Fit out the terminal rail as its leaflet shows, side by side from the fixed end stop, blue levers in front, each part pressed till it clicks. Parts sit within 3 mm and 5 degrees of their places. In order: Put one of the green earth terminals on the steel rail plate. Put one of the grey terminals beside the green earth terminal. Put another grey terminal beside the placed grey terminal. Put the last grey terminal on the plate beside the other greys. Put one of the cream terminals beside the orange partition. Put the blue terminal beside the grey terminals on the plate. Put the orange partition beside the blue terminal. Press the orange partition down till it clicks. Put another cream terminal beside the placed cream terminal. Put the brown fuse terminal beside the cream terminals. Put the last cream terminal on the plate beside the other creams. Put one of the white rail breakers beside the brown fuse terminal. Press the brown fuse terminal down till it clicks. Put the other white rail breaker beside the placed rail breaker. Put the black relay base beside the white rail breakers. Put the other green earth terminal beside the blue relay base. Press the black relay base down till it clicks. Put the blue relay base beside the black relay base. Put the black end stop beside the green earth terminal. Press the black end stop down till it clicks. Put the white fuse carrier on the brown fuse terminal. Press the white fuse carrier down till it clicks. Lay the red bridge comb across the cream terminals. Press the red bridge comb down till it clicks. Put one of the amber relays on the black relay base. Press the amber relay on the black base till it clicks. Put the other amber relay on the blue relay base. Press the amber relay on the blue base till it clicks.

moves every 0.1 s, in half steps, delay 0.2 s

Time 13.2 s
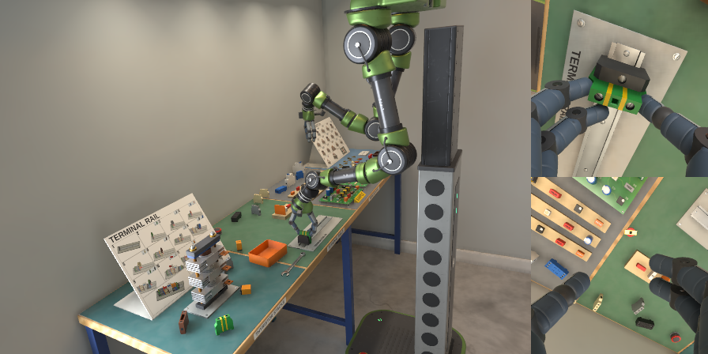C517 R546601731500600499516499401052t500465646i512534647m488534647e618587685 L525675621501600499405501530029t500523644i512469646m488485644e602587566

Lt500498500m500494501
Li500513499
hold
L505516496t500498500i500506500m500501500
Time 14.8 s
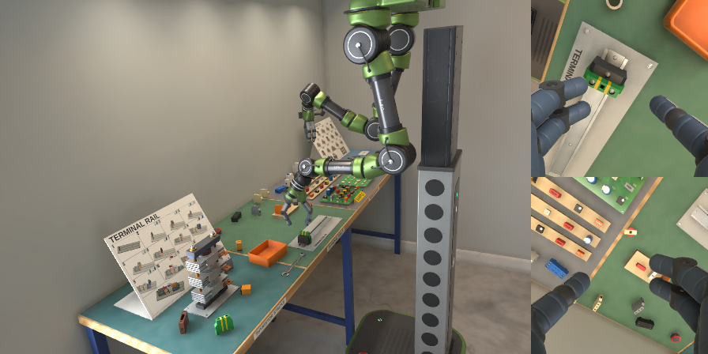C517 R546601731500600499516499401052t500465646i512534647m488534647e618587685 L517660618504600499401504510053t500536645i512465647m488467646e603587567

L377450461497436499500m500499500
L379448456497436499500
L381444451496438502500
L381442447496440502500
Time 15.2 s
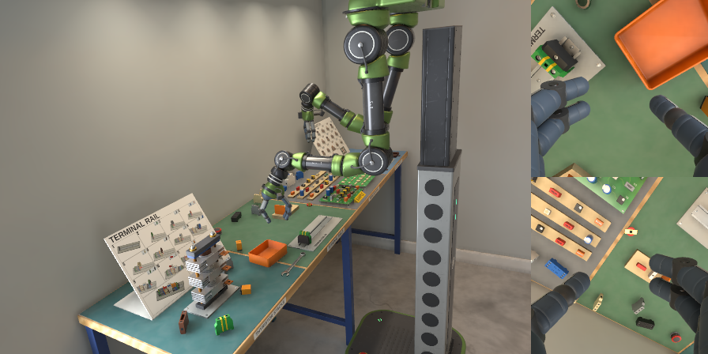C517 R546601731500600499516499401052t500465646i512534647m488534647e618587685 L494651611506600500406506468053t500536646i512465647m488466646e585590580

L383440441497440503500
L385436436497442503500
L390434432498442505500
L393430428498444505500
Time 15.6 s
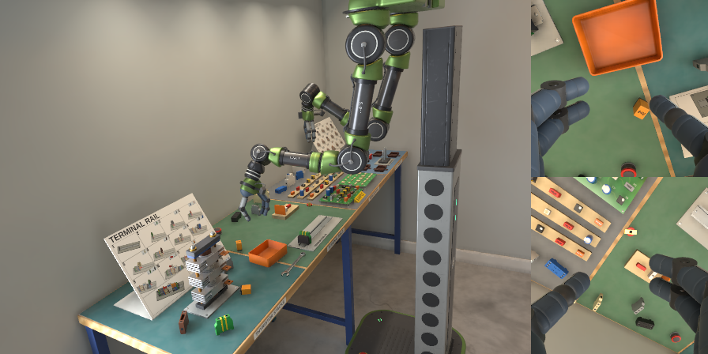C517 R546601731500600499516499401052t500465646i512534647m488534647e618587685 L476642603505600501420505440053t500536646i512465647m488466646e572589585

L398428424498444505500
L402428424498448505500
L412432427498452505500
L424442439497462503500
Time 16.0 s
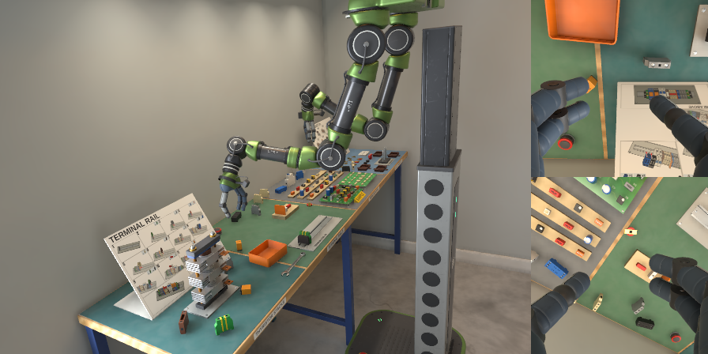C517 R546601731500600499516499401052t500465646i512534647m488534647e618587685 L458631591503600501444503417053t500536646i512465647m488466646e553585588

L439456454497472503500
L458470472
L479484487499492503500
L494492496
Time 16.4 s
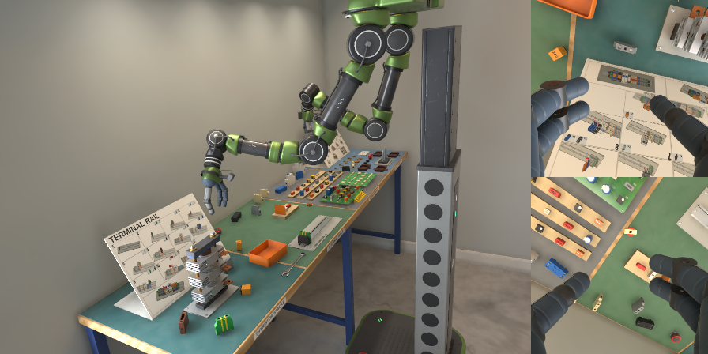C517 R546601731500600499516499401052t500465646i512534647m488534647e618587685 L444622581500600500463500407053t500536646i512465647m488466646e536577587

hold
hold
hold
hold
L503498503
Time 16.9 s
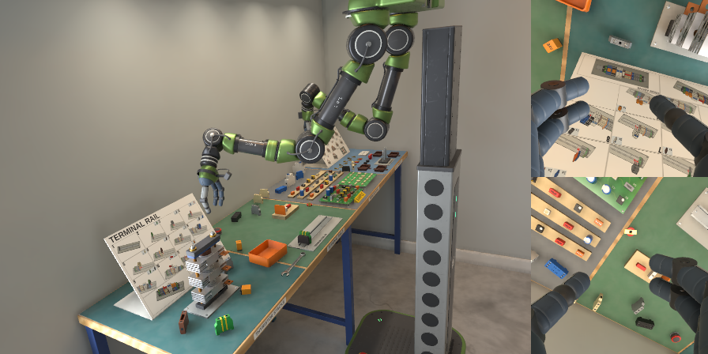C517 R546601731500600499516499401052t500465646i512534647m488534647e618587685 L443621580500600500465500406053t500536646i512465647m488466646e535576587

hold
hold
L504498500
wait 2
B497499500
B490497500
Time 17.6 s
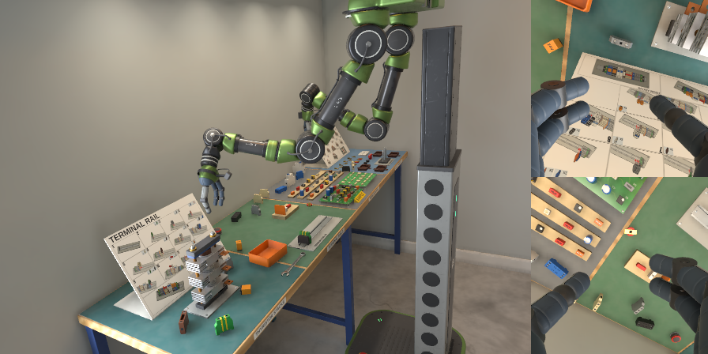C517 R546601731500600499516499401052t500465646i512534647m488534647e618587685 L443621580500600500465500406053t500536646i512465647m488466646e535576587

B485495500
B488496500
hold
hold
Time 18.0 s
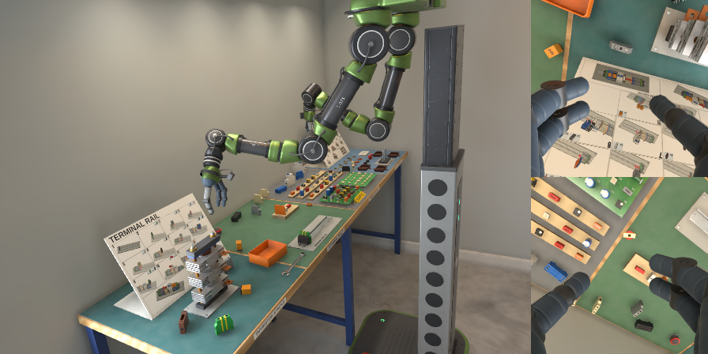C517 R550601730500600500516500401052t500465646i512534647m488534647e623587684 L448621579500600500465500406053t500536646i512465647m488466646e540577586

hold
hold
hold
L507494497500500500500
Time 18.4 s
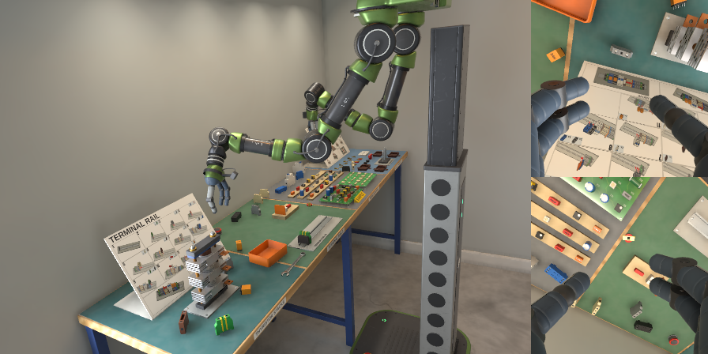C517 R550601730501600499516499401052t500465646i512534647m488534647e623587684 L447621580500600500465500406053t500536646i512465647m488466646e539576586

hold
hold
hold
hold
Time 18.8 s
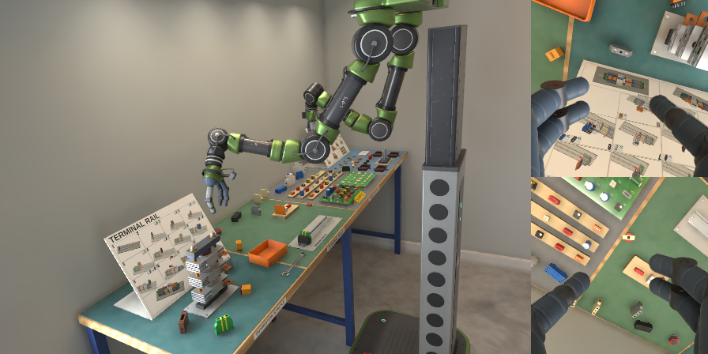C517 R551601730500600500516500401052t500465646i512534647m488534647e623587684 L448621579500600500465500406053t500536646i512465647m488466646e540576586

hold
R502502499 L500502500
R504510498e500512500 L504508498e498510501
R506522499e498524501 L506520498e498524501
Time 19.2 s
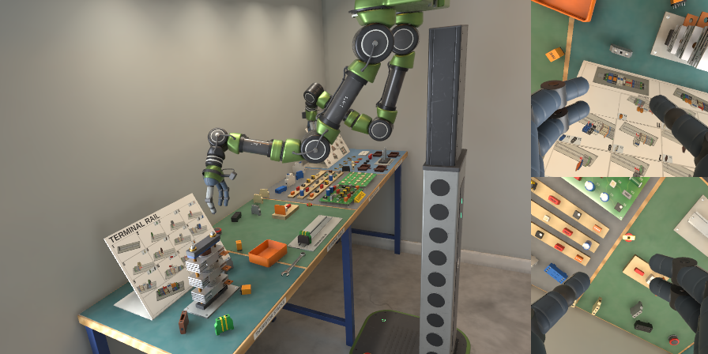C517 R550601730500600499516499401052t500465646i512534647m488534647e623587684 L448621579500600500465500406053t500536646i512465647m488466646e539576586

R506538499e496540502 L506536499e498540501
R504550500e498550501 L504550500e498548501
R501562502e502554499 L503562501e498552501
R501564502e502554499 L501562502e498552501
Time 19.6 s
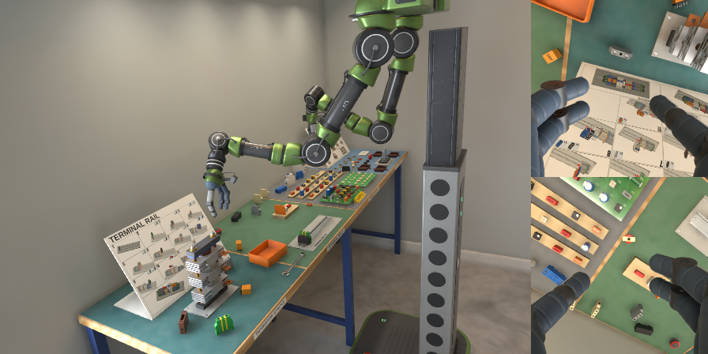C517 R551607730500600500516499401052t500465646i512534647m488534647e623593684 L448627579500600500465500406053t500536646i512465647m488466646e540582586

R502560499e500554500 L503558501e498552501
R504554498e498554501 L503552501e498552501
R504552498e498554501 L504552498e498552501
R503552501e496552502 L504552498e498552501
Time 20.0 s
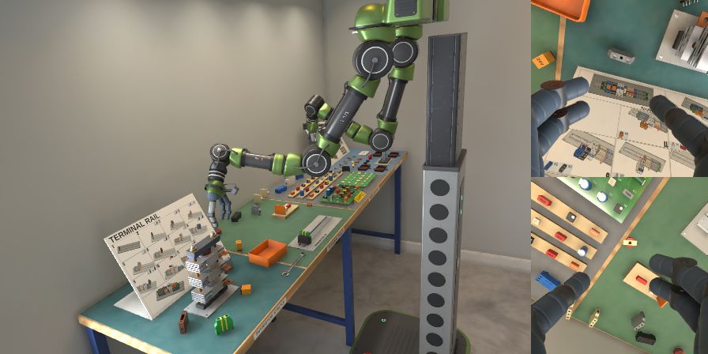C517 R550616730500600499516499401052t500465646i512534647m488534647e624600684 L448636579500600500465500406053t500536646i512465647m488466646e540588586

R503550501e496552502 L502550499e496552502
R503552501e496552502 L503550501e496552502
R503552501e496554502 L503550501e496552502
R503552501e498554501 L503552501e498552501
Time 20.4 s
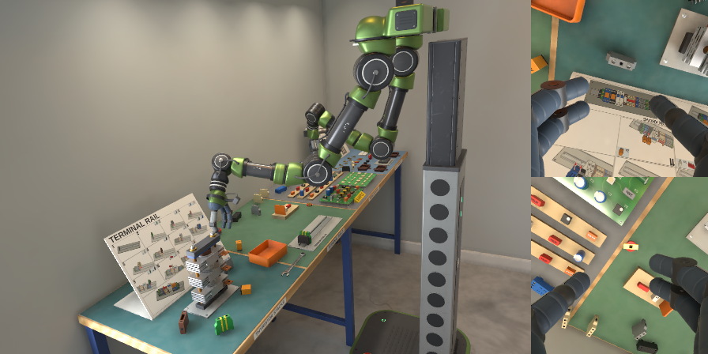C517 R550626730500600499516499401052t500465646i512534647m488534647e624611684 L448646579500600500465500406053t500536646i512465647m488466646e540600586

R503552501e496552502 L504550500e498552501
R502550499e496552502 L504550498e498552501
R502552499e498552501 L502552499e498552501
R502552499e498552501 L502550499e496552502
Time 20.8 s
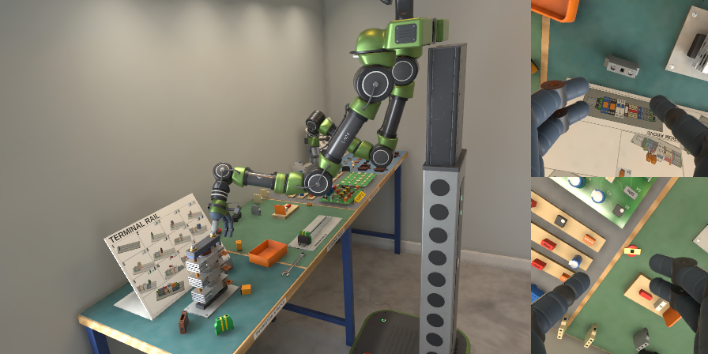C517 R550635730500600499516499401052t500465646i512534647m488534647e624620684 L448655579500600500465500406053t500536646i512465647m488466646e540609586

R503552501e498552501 L503550501e496552502
R503550501e496552502 L503548501e496552502
R503542501e493552503 L503542501e496552502
R502530499e493542503 L503530501e496542502
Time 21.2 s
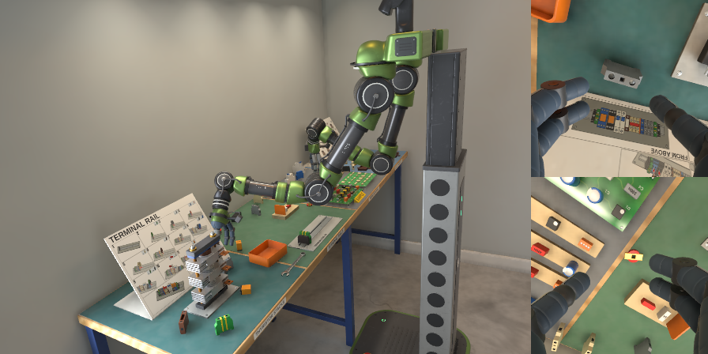C517 R550643730500600500516499401052t500465646i512534647m488534647e624627684 L448663579500600500465500406053t500536646i512465647m488466646e540615586

R502516499e494526502 Le496526502
L502504499
hold
R504500500
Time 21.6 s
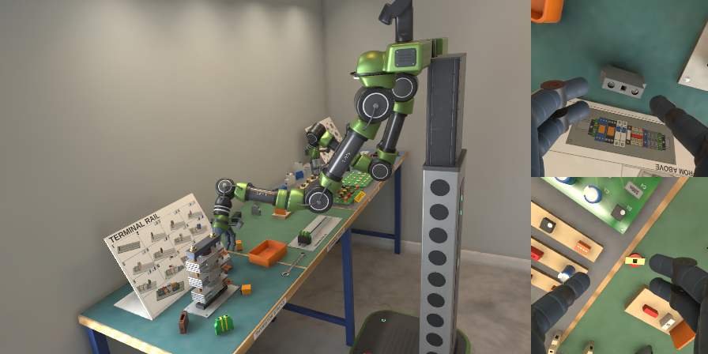C517 R550648730500600500516500401052t500465646i512534647m488534647e623634684 L448668579500600500465500406053t500536646i512465647m488466646e539623586

hold
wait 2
L496514502
L492528501t500497500i500503500m500503500
L492538501t500493499i500505500m500505500
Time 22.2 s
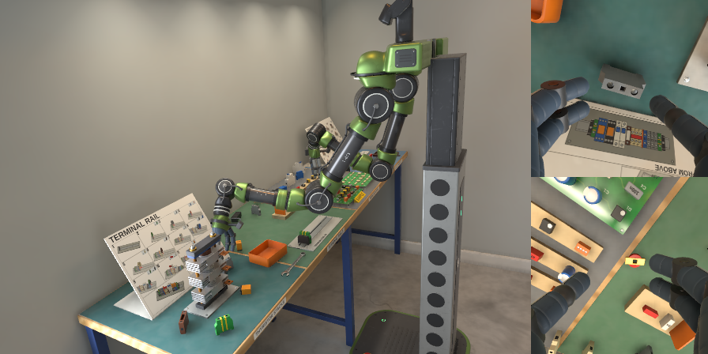C517 R550648730500600499516499401052t500465646i512534647m488534647e623634684 L448668579500600500465500406053t500536646i512465647m488466646e539623586

L496538502t500497500i500503500m500503500
L500528500t500495500i500505500m500504500
Lt500496500i500505500m500504500
L504506498t500495500i500505500m500504500
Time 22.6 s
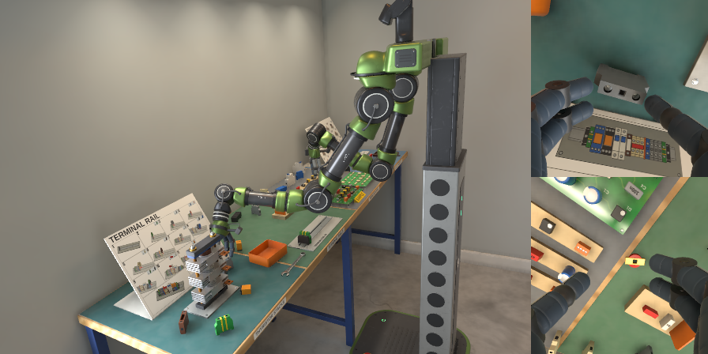C517 R550648730500600499516499401052t500465646i512534647m488534647e623634684 L446675579500600500465500406044t500531645i512469647m488470646e538623586

L503500497t500496500i500504500m500504500
Lt500492498i500507498m500505499
L500496496t500481493i500516495m500514496
L500492496t500474488i500523492m500519493
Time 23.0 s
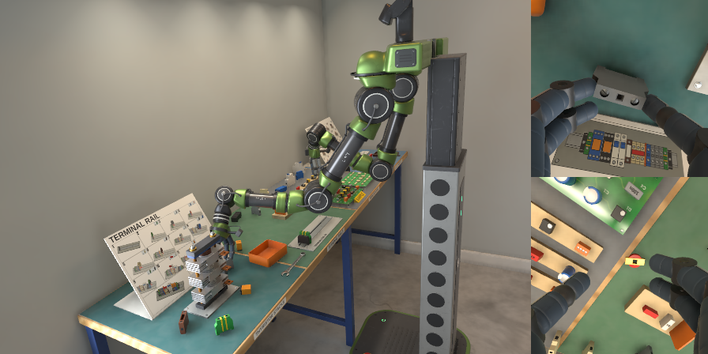C517 R551648730500600499516499401052t500465646i512534647m488534647e623634684 L446675579500600500465500406037t500527646i512472647m488474646e539623586

L501484497t500479492i500522493m500512496
L502474499t500485495i500522494m500505499
L502468499t500490498i500522495m500498502
L503474501t500493499i500520495m500495502
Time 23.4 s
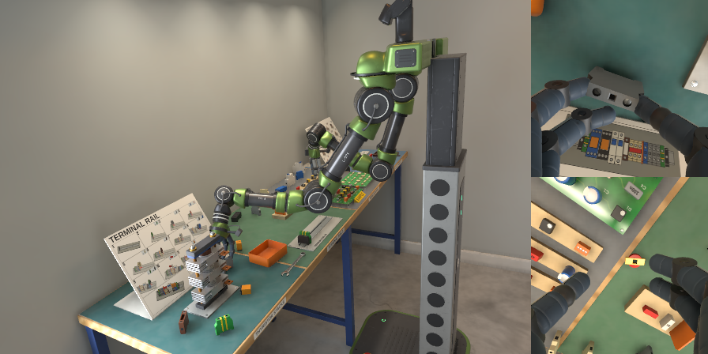C517 R550648730500600499516499401052t500465646i512534647m488534647e623634684 L446674578500600500465500406023t500520642i512468647m488490641e539623585

Lt500495499i500518496m500494502
L503494501t500496500i500515497m500494502
Lt500497500i500513497m500494502
Lt500498500i500511498m500495502
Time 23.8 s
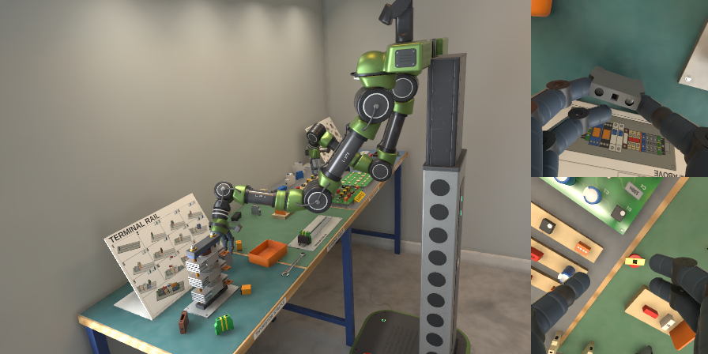C517 R551648730500600499516499401052t500465646i512534647m488534647e623634684 L446671578500600500465500406027t500522644i512470647m488486643e538623585

Li500510498m500496501
L504488505500502500500t500498499i500508498m500496501
L506470513500506500500
L517450534502514499500t500493498i500512497m500501500
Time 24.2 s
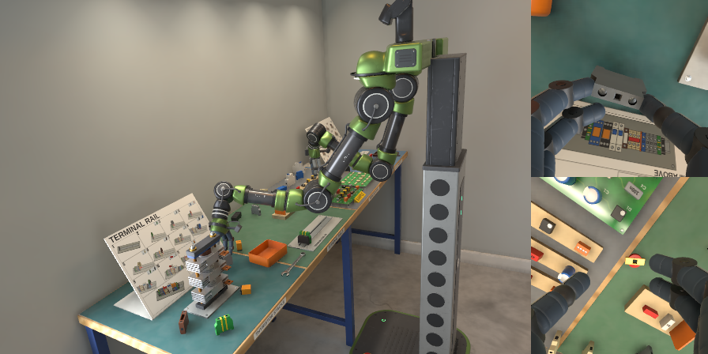C517 R550648730500600499516499401052t500465646i512534647m488534647e623634684 L446671578500600500465500406032t500525645i512471647m488480645e538623585

L532436565503526497500t500485495i500517495m500508497
L552434591505538496500t500477491i500523493m500514495
L567438606507548495500i500524493
L581446609507552495500t500481493i500525492m500507498
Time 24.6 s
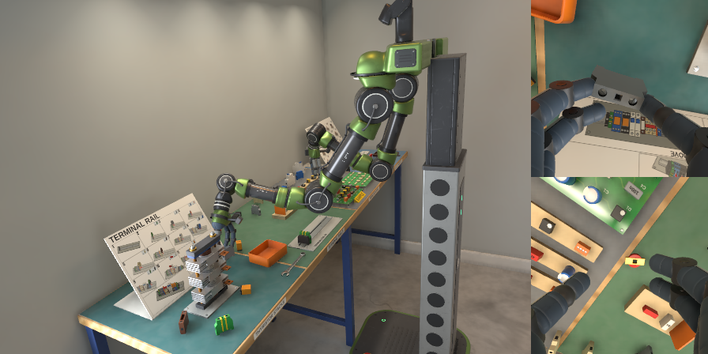C517 R550648730500600500516499401052t500465646i512534647m488534647e623634684 L450661587501600501453502412027t500523644i512471647m488485643e541624588

L589454606504554494500t500485495i500524493m500501500
L596462598504556494500t500488497i500522494m500497502
L603468593503558497500t500491498i500521494m500495502
L608472584503560497500t500492498i500519495m500495502
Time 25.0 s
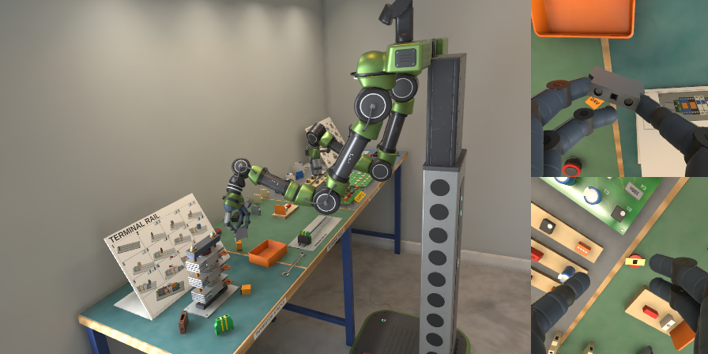C517 R551648730500600499516499401052t500465646i512534647m488534647e623634684 L464653605505600503429505430024t500521644i512469647m488491642e551628592

L614476577501560497500t500492498i500518495m500496501
L619480569501562497500t500493498i500517496m500497501
L622484561500562500500i500518495
L625488548500564500500t500493498i500519495m500498501
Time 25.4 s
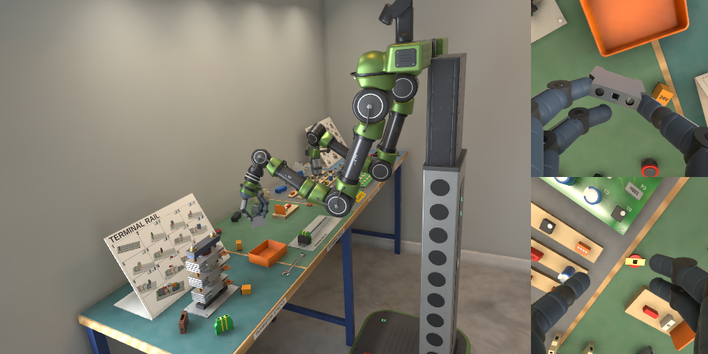C517 R551648730500600499516499401052t500465646i512534647m488534647e623634684 L480650618507600502411507455027t500522645i512470647m488486643e560632593

L628492539499564503500t500492498
L630500529499564503500t500490498i500519495m500501500
L632510519498564505500
L627524506500560504500
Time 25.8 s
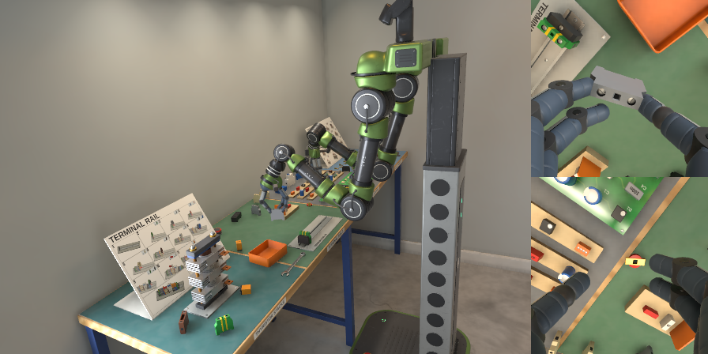C517 R551648730500600499516499401052t500465646i512534647m488534647e623634684 L500648626505600498401505490029t500524645i512471647m488484644e574636589

L615540494499550503500t500491497i500515496m500499500
L593550484501536502500t500493498i500514497m500497501
L566550481500522500500t500494498i500513497
L539540485m500497501
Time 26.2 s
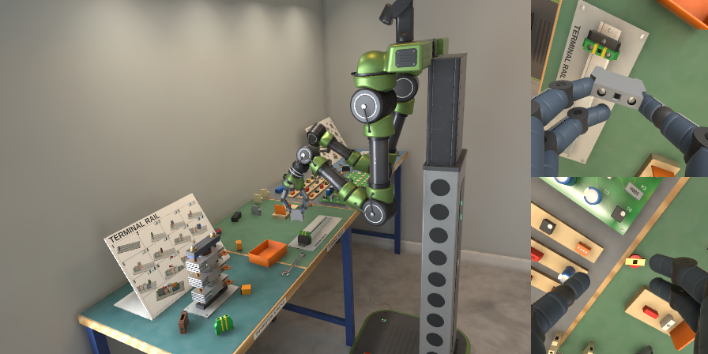C517 R551648730500600499516499401052t500465646i512534647m488534647e623634684 L521652628502600496403503524028t500524645i512471647m488485644e592637577

L518522492i500515496
L507510497t500492498i500516496m500500499
Lt500491497m500502499
Lt500489497i500517495m500503499
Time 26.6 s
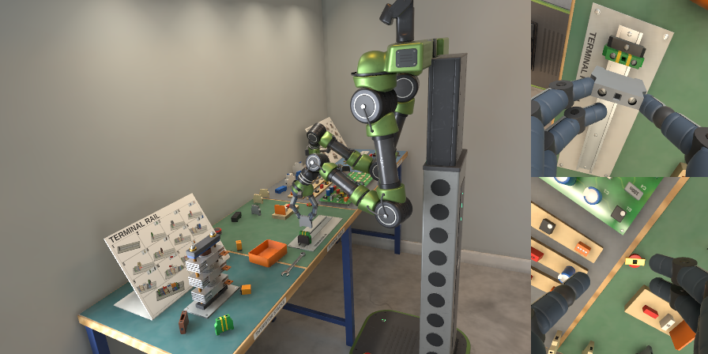C517 R551648730500600499516499401052t500465646i512534647m488534647e623634684 L527658626501600496405503530030t500524645i512472647m488482645e601636568

Lt500488496i500518495
hold
Lt500489497
Li500517495
L499498498
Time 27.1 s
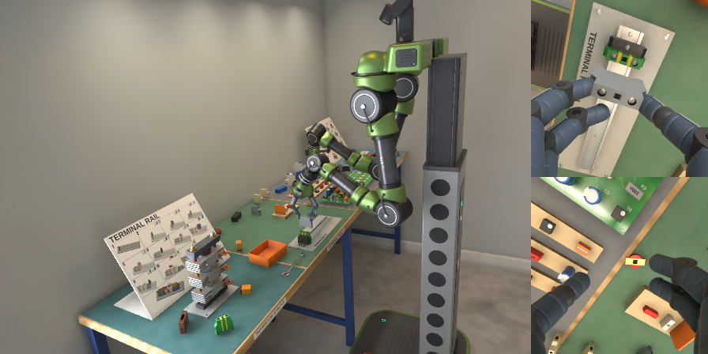C517 R551648730500600499516499401052t500465646i512534647m488534647e623634684 L527659625502600496405503530028t500524645i512471647m488485644e601636568

hold
Lt500490498
hold
Lt500491497
Lt500491497i500515496m500499500
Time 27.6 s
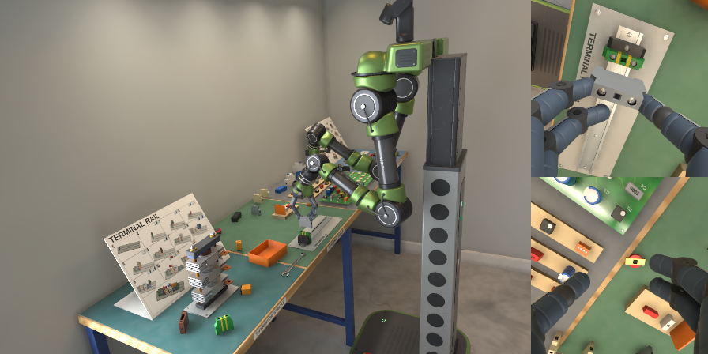C517 R551648730500600499516499401052t500465646i512534647m488534647e623634684 L527659625502600496405503530029t500524645i512471647m488485644e601636568

L502502499501500502500t500492498i500514497m500498501
L503514497502500504500i500515496
L505532496t500491498i500517496m500499500
L505550496502500504500i500516495m500501499
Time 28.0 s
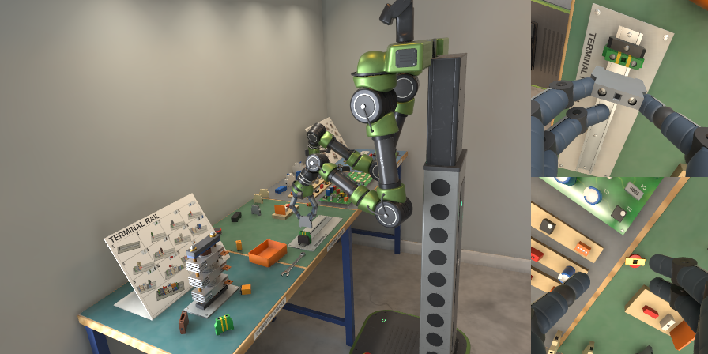C517 R551648730500600499516499401052t500465646i512534647m488534647e623634684 L527659625501600496405502530029t500524645i512472647m488484645e602636567

L503560497t500490497i500517495
L500556496m500501500
L498546494
L498536494
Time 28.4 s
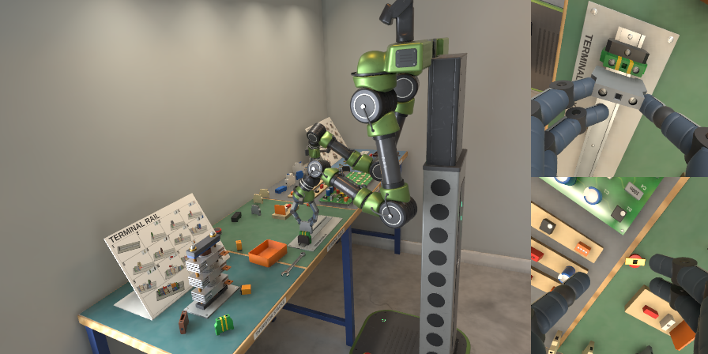C517 R551648730500600499516499401052t500465646i512534647m488534647e623634684 L527667625500600497405501530029t500525645i512472647m488484644e605635564

L500528496
L501524497
L501522497i500515496
L501524497
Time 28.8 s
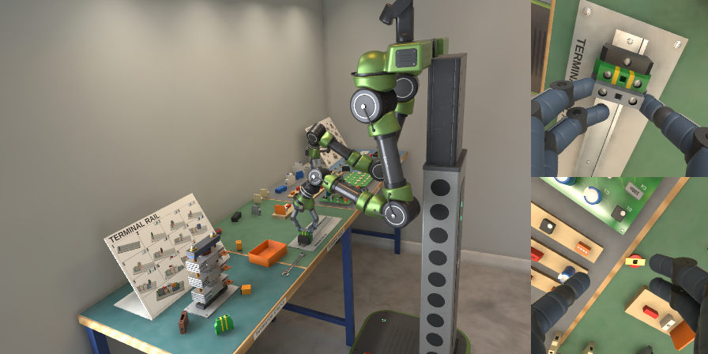C517 R551648730500600499516499401052t500465646i512534647m488534647e623634684 L527673624500600497405500530029t500524645i512472647m488484644e606634564

L501530497
L501528497t500490498i500519496m500502500
Lt500485495m500503499
Lt500489497i500516499m500499500
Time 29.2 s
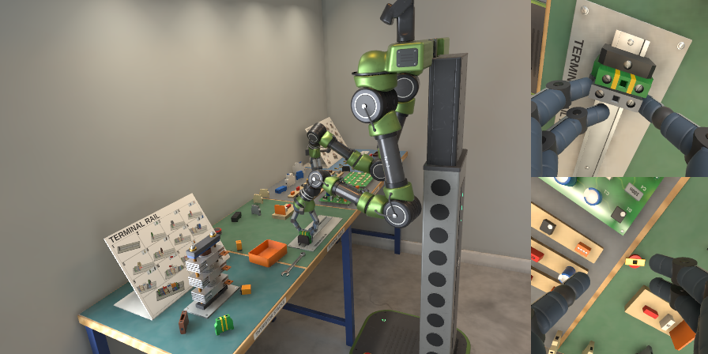C517 R551648730500600499516499401052t500465646i512534647m488534647e623634684 L527675624499600497405500530029t500523644i512469646m488484644e606634564

Lt500493499i500513500m500495501
Lt500496500i500511500m500494502
hold
L503518497t500496499i500510500m500496501
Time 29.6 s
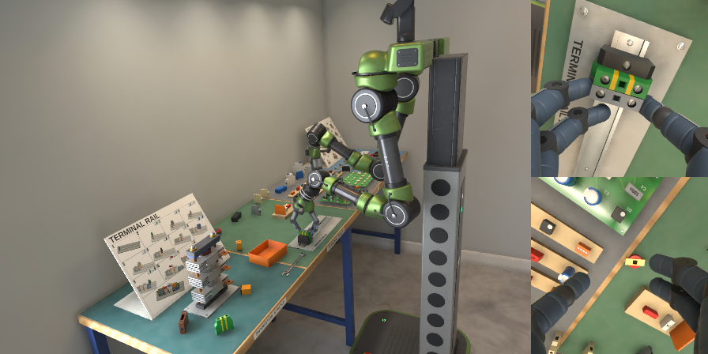C517 R551648730500600499516499401052t500465646i512534647m488534647e623634684 L527675624500600496405501530030t500523645i512469646m488483645e606634564

L506502498t500502501i500506500m500493501
L506494498t500508501i500501500m500489501
L506492498t500509501i500499500m500490501
L506490498t500509500i500498500m500493500
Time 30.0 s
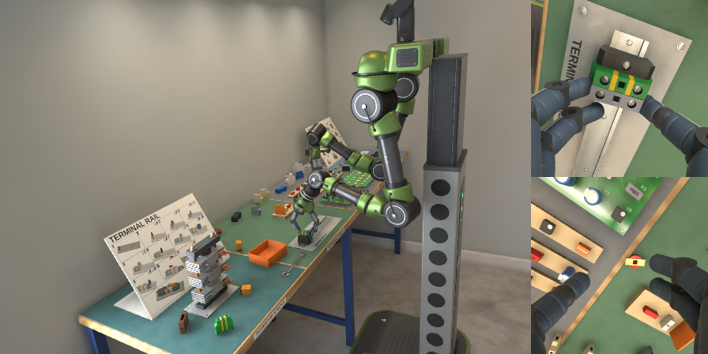C517 R551648730500600499516499401052t500465646i512534647m488534647e623634684 L527675624499600497405500530033t500524644i512469646m488478646e606634563

L507490497t500505500i500498500
L507484497t500501500
L506470498
L489458516500502500500t500501500i500498500m500498500
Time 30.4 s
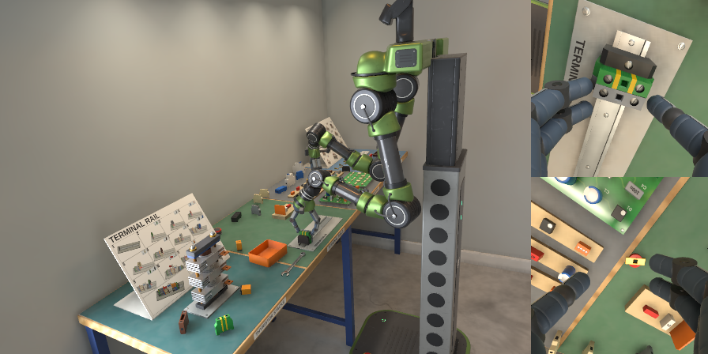C517 R551648730500600499516499401052t500465646i512534647m488534647e623634684 L527674624499600497405500530048t500534645i512468646m488468647e607634563

L465450545500504500500
L436458584500506500500m500498500
L412478614502508499500
L399496635502508499500
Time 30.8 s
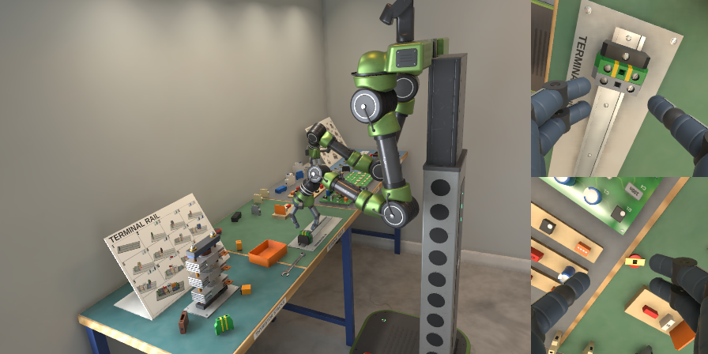C517 R551648730500600500516499401052t500465646i512534647m488534647e623634684 L524667628499600497405500531050t500534645i512467646m488467646e600636569

R502500499 L396504643503508501500
L396504647501508502500
L398500648503510501500
L402496651503510501500
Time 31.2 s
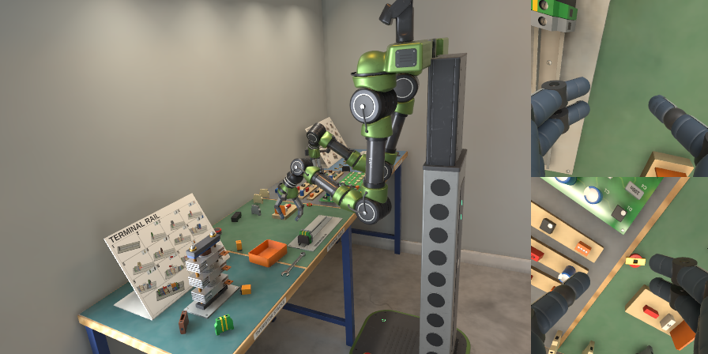C517 R550648730500600499516499401052t500465646i512534647m488534647e623634684 L507666650500600497407501535051t500535645i512466646m488466646e580637589

L405492654503510501500
L408488655503510501500
L410484656503510501500
L418484653504508500500
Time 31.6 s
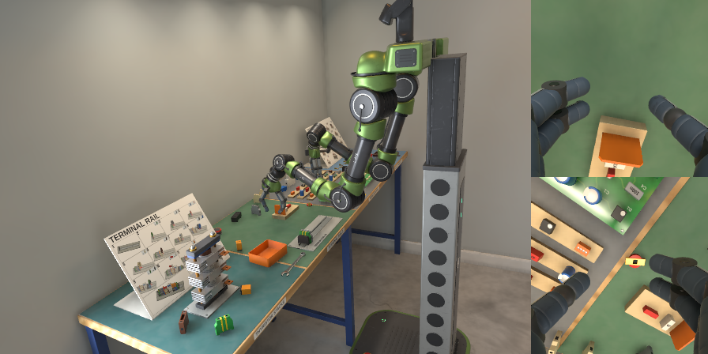C517 R551648730500600500516499401052t500465646i512534647m488534647e623634684 L490666675500600498409501541051t500535645i512466646m488466646e561628610

L428490646504508500500
L443504620504508500500
L462520584
L479526548
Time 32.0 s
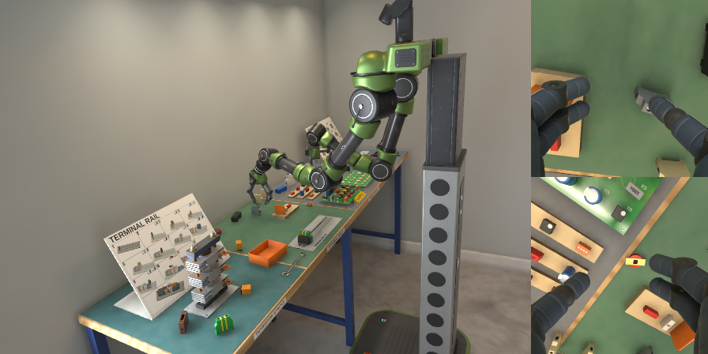C517 R551648730500600499516499401052t500465646i512534647m488534647e623634684 L478664698500600498411501545051t500535645i512466646m488466646e550616625

hold
hold
hold
hold
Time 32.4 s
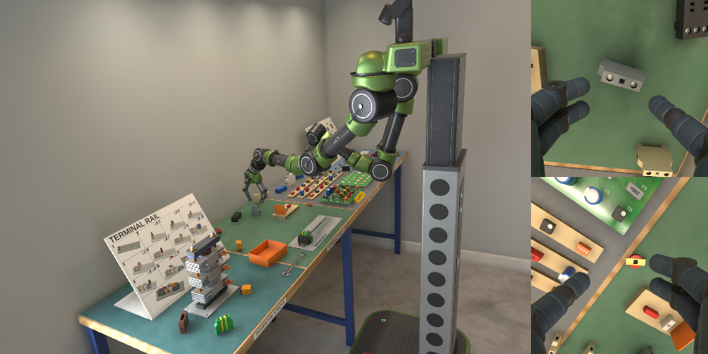C517 R551648730500600499516499401052t500465646i512534647m488534647e623634684 L472668710500600499412501547051t500535645i512466646m488466646e543604635

hold
hold
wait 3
L502514495
L503530492t500498500i500503500m500503500
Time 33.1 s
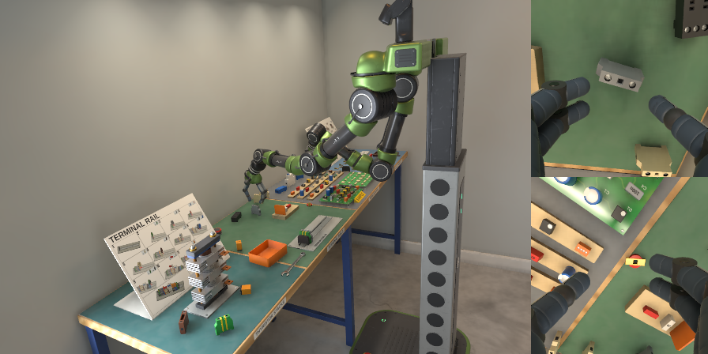C517 R551648730500600499516499401052t500465646i512534647m488534647e623634684 L472668709500600500412500547051t500535645i512466646m488466646e543605635

L503540492t500494499i500504499m500505499
L502538495t500497500i500503500m500503500
L501526497t500496500i500504500m500504500
L502514499t500496501i500504501m500504501
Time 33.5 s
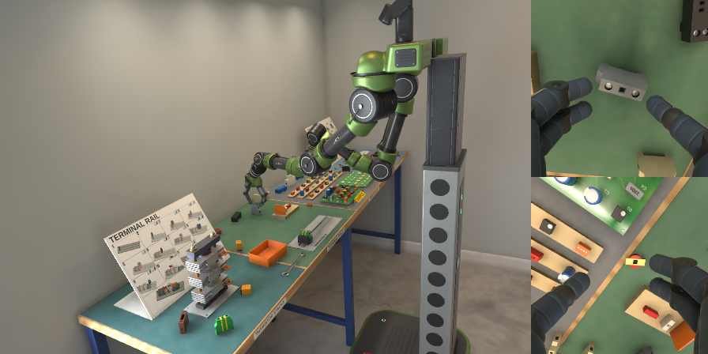C517 R551648730500600499516499401052t500465646i512534647m488534647e623634684 L472674709500600500412500547044t500531645i512469646m488470646e543605635

L500504500i500504500m500504500
L500500500t500496500i500505500m500504500
L497498499t500489497i500509498m500508498
L497496499t500477491i500518495m500517495
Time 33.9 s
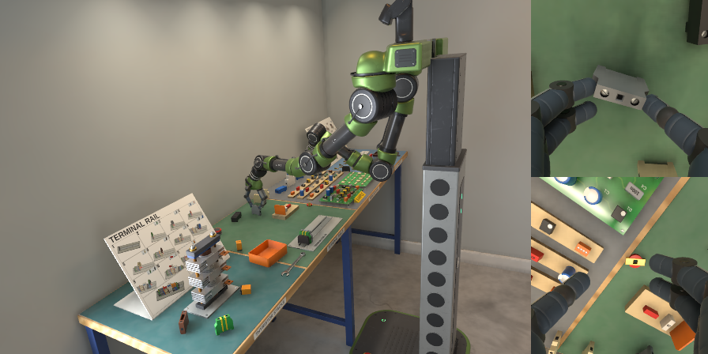C517 R551648730500600499516499401052t500465646i512534647m488534647e623634684 L472676709500600500412500547037t500528646i512472647m488474646e542604635

L497492499t500474489i500522493m500519494
L499484498t500481492i500522493m500510496
L501474497t500488496i500522494m500503499
L501468497t500494499i500520495m500495502
